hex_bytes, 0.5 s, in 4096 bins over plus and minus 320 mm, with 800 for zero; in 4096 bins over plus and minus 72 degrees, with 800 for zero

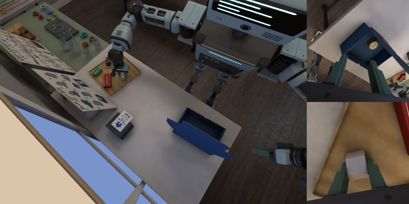R -229 887 596, 1 100 2, -99 1 12, 32. L 439 653 53, -37 90 23, -93 -37 -7, 40. Base. Camera 915, -1 92 40, 100 1 0

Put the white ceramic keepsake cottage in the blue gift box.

8177D16FA800801808BF2800800800800800800A2F800800800
